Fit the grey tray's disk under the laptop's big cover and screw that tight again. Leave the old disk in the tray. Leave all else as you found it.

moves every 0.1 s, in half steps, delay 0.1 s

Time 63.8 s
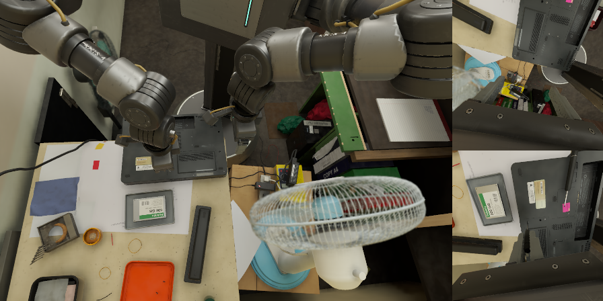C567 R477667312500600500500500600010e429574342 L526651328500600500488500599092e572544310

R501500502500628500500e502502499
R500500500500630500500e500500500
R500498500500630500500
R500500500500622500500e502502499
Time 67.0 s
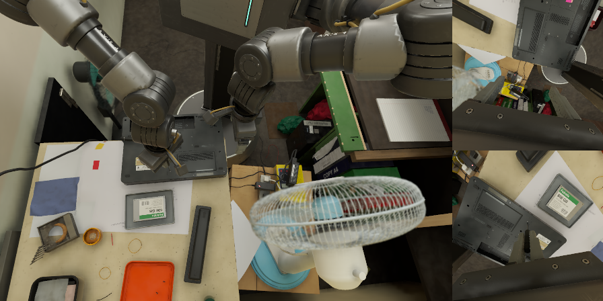C567 R477668312499600500462500407010e438561344 L526651329500600500488500599092e572544310

R500504500500372500500e497504499
R500504500502394499500e493508499
R500504500502442499500
hold
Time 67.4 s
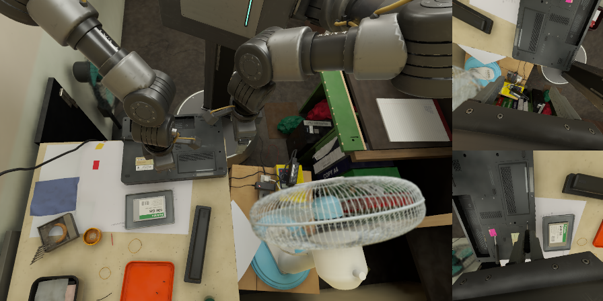C567 R477668312500600500539500408010e437561344 L526651329500600500488500599092e572544310

R500504500500498500500
hold
hold
R500500500
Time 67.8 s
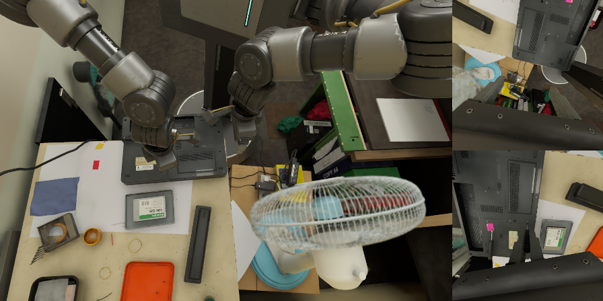C567 R477668312500600500543500410010e437561344 L526651329500600500488500599092e572544310

R500496500500504500500
R500496500500542500500
R500496500500590500500
R500500500500620500500
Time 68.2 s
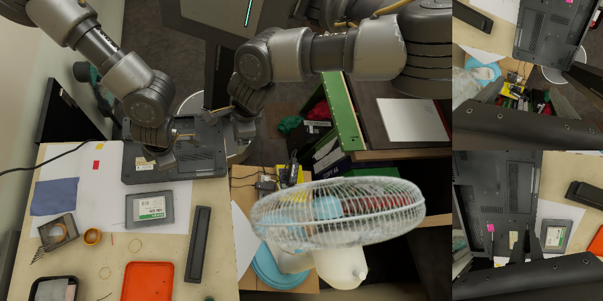C567 R477667312500600500526500403010e436563343 L526651328500600500488500599092e572544310

R500500500500628500500
R500500500500628500500
R500500500498628501500
R500500500498628501500
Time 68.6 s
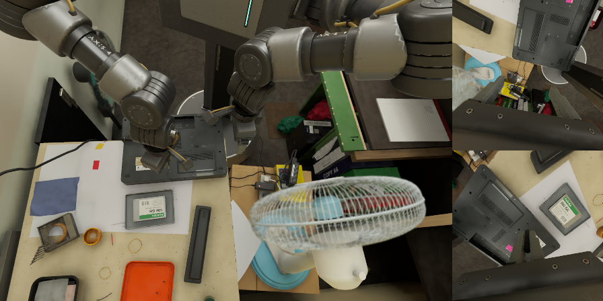C567 R477667312500600501441501419010e432569342 L526651328500600500488500599092e572544310

R500500500500628500500
R500500500500630500500e492522497
R500500500500628500500e495516498
R500500500500628500500e497506499
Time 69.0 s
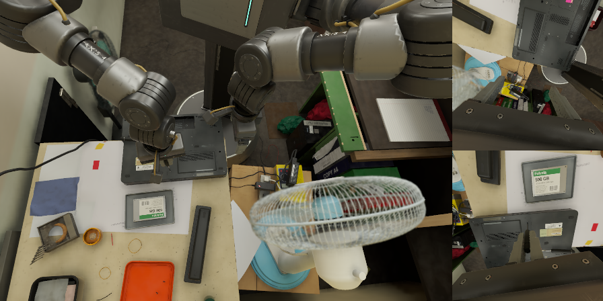C567 R477667312500600500400500496010e429574342 L526651328500600500488500599092e572544310

R500500500500628500500e500500500
R498500501501628502500e504494500
R499500503500628500500e500502500
R500498500500628500500e500500500
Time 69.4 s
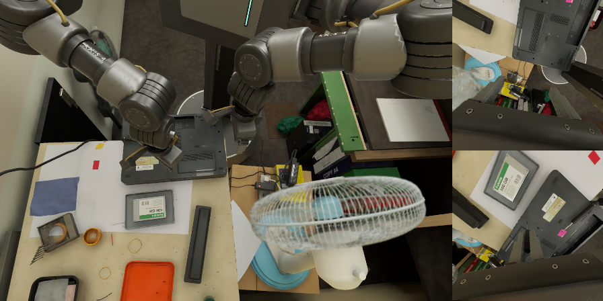C567 R477667312500600500434500575010e429574342 L526651328500600500488500599092e572544310

R500500500500630500500e500500500
R500500500500630500500e500500500
R501500502500628500500e500500500
R501498502500628500500e500498500
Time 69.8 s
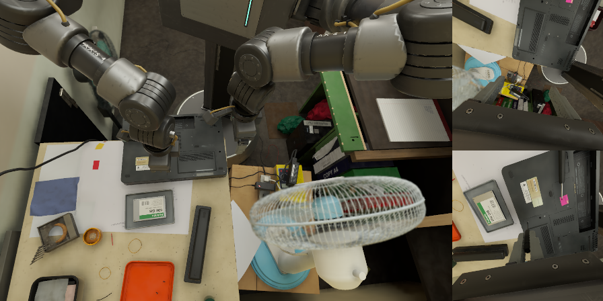C567 R477667312500600500507500600010e429574342 L526651328500600500488500599092e572544310

R500500500500630500500e500500500
R500500500500628500500e500500500
R500500500500626500500
R500502500500588500500
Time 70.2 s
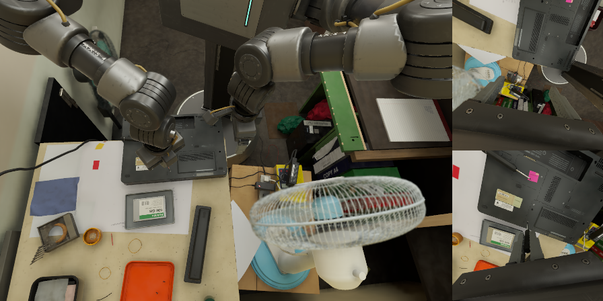C567 R477667312500600500588500547010e429575342 L526651328500600500488500599092e572544310

R499508503500540500500
hold
hold
R500504500
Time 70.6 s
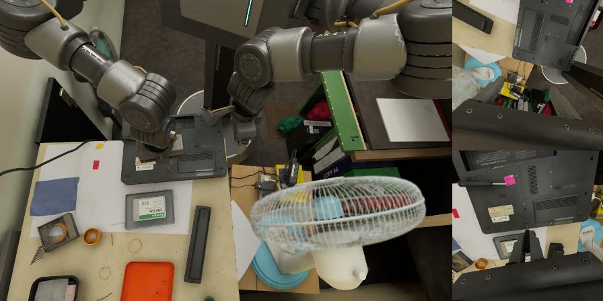C567 R477668312500600499598500520010e428577342 L526651328500600500488500599092e572544310

hold
hold
R498504501500450500500e507484501
R498504501500400500500
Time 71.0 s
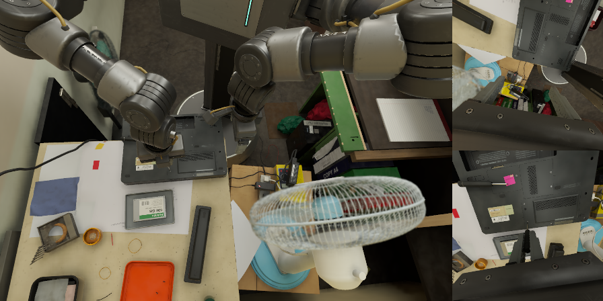C567 R477668312500600500597500522010e429576342 L526651329500600500488500599092e572544310

R498504501500372500500
R498504501501370502500e516474502
R500504500501370502500
R500504500501368502500
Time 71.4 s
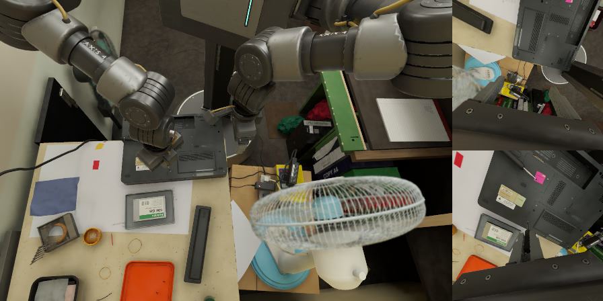C567 R477668312501600500547500588010e431570342 L526651329500600500488500599092e572544310

R500504500501370502500e521470504
R497504499500370500500
R498504501500368500500
R500504500498370501500e526470504
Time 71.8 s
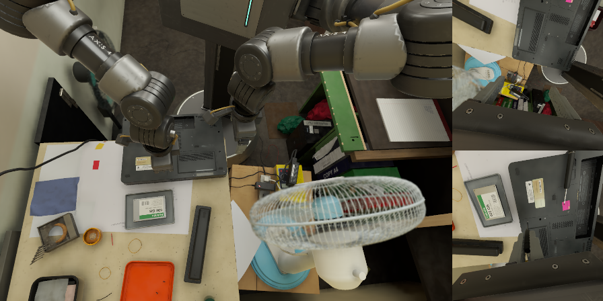C567 R477668312501600500471500596010e433566343 L526651329500600500488500599092e572544310

R500504500499370503500
R499504498499368503500e516486502
R499504498500368500500e502502499
R499504498500368500500e500502500
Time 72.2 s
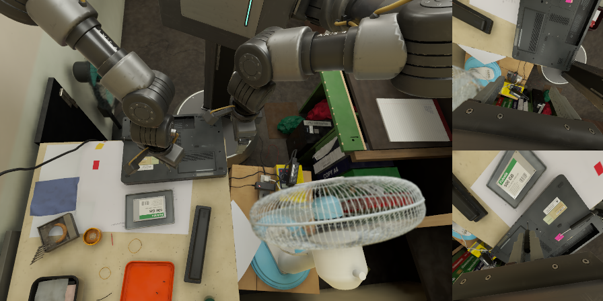C567 R477668312500600500403500526010e437561344 L526651329500600500488500599092e572544310

R499504498500370500500e497504499
R500504500498370501500
R500504500500370500500e500500500
R500504500500370500500e497504499
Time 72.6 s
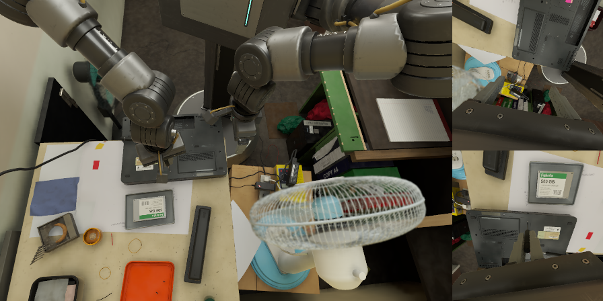C567 R477668312500600500413500450010e438561344 L526651329500600500488500599092e572544310

R500504500500372500500
R500504500500370500500e497504499
R500504500500370500500e495508498
R500504500502378499500e495508498
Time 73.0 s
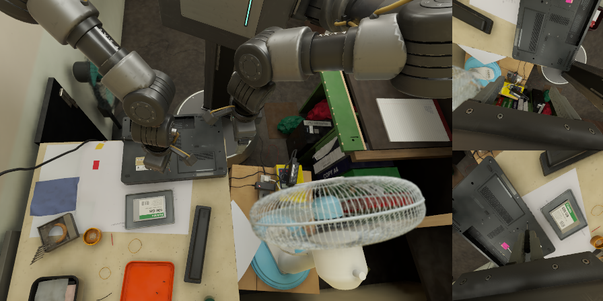C567 R477668312499600500497500400010e438561344 L526651329500600500488500599092e572544310

R500504500502420499500
hold
hold
hold
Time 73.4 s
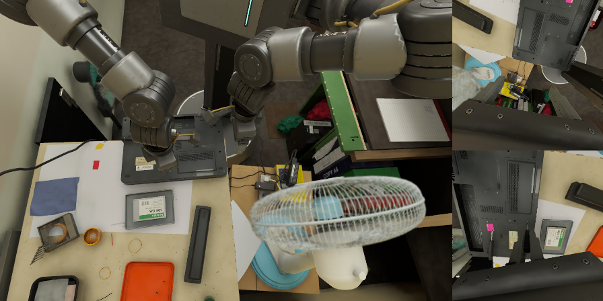C567 R477668312500600500542500409010e438561344 L526651328500600500488500599092e572544310

R498500501
R498498501
R500496500
R500492500500500500500
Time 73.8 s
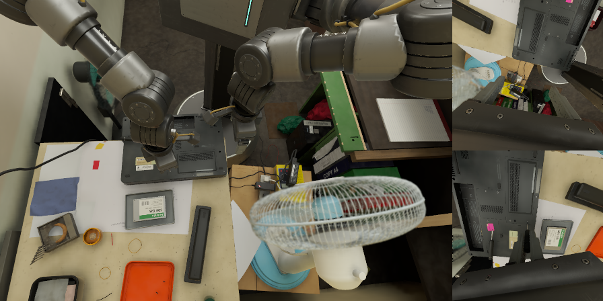C567 R477668312500600500542500409010e437561344 L526651328500600500488500599092e572544310

R500486500
R500484500
R500482500
R500484500
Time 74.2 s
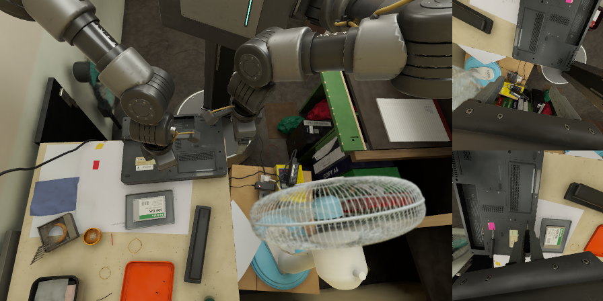C567 R477665312500600500542500409010e437559344 L526651328500600500488500599092e572544310

R500488500
hold
hold
hold
R500506500
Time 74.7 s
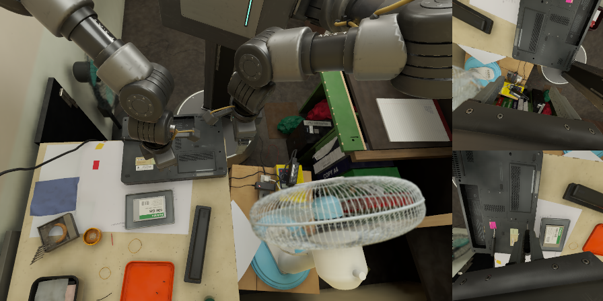C567 R477663312500600500542500409010e437557345 L526651328500600500488500599092e572544310

R501512502
R501516502
R501516502
R500512500
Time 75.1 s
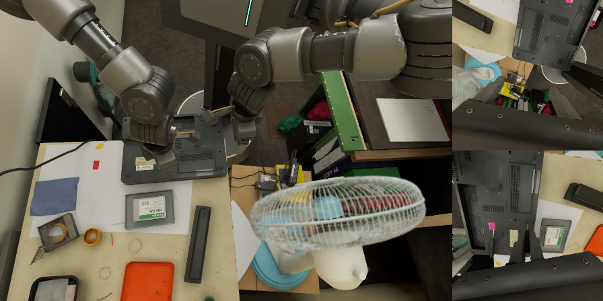C567 R477666312500600500542500409010e437560344 L526651328500600500488500599092e572544310

R500508500
R500504500
R500504500
hold
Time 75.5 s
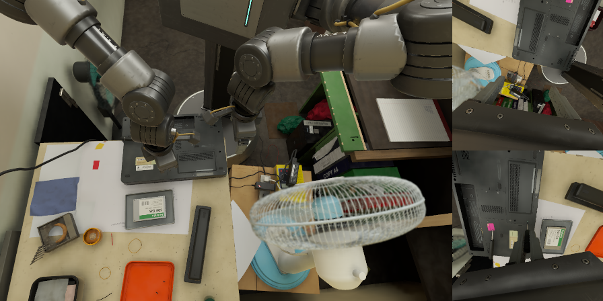C567 R477667312500600500542500409010e438560344 L526651328500600500488500599092e572544310

hold
hold
R502502499
hold
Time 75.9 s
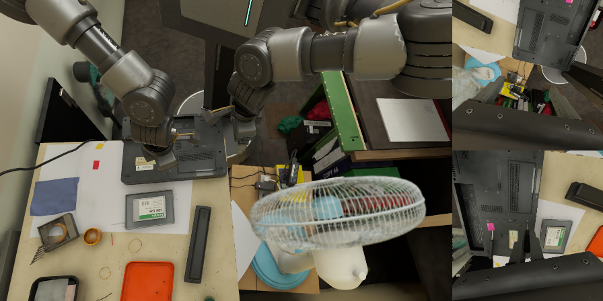C567 R477667312499600500542500409010e438560344 L526651328500600500488500599092e572544310

hold
hold
R503502501
hold
R502502504
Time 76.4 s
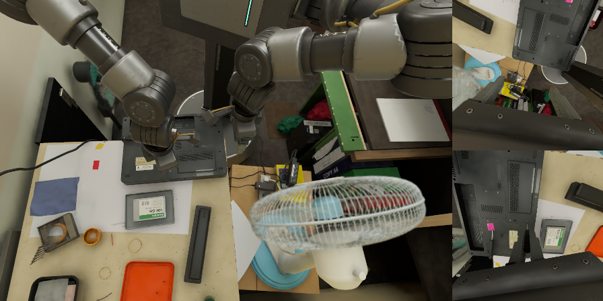C567 R477667312499600500542500409010e438560344 L526651328500600500488500599092e572544310

hold
R498502501
hold
hold
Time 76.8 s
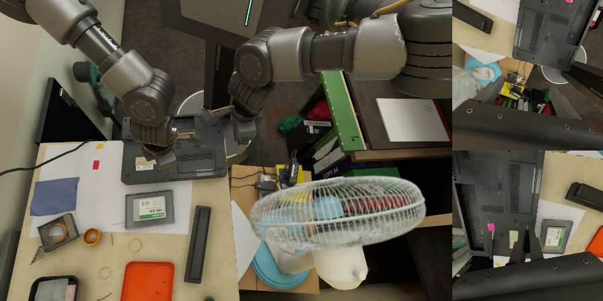C567 R477667312500600500542500409010e437560344 L526651328500600500488500599092e572544310

R499502498
R501500497
hold
hold
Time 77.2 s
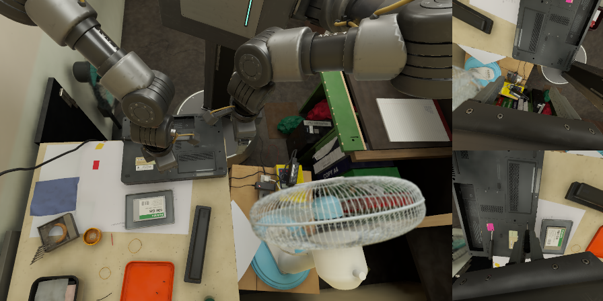C567 R477667312500600500542500409010e437561344 L526651328500600500488500599092e572544310

R501500502
hold
hold
hold
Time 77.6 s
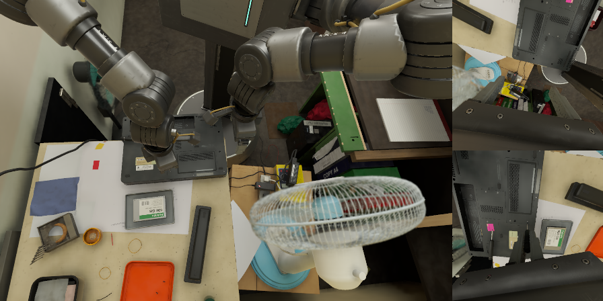C567 R477668312500600500542500409010e438561344 L526651328500600500488500599092e572544310

R500502500
R500506500
hold
hold
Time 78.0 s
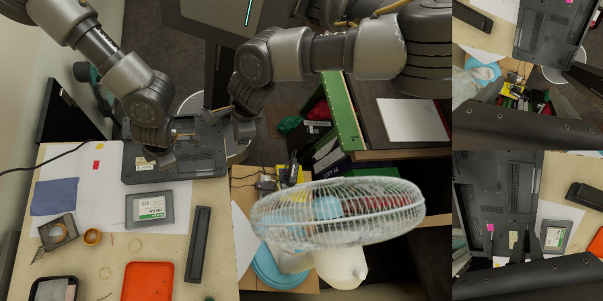C567 R477668312500600500542500409010e438561344 L526651329500600500488500599092e572544310

hold
R498502501
R497498499
R497494499
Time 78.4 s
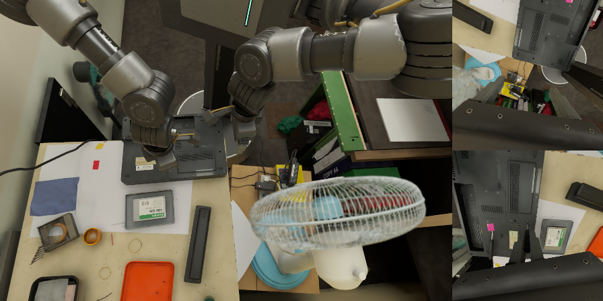C567 R477668312500600500542500409010e438561344 L526651328500600500488500599092e572544310

R500492500
R501488502
R501484502
R500482500
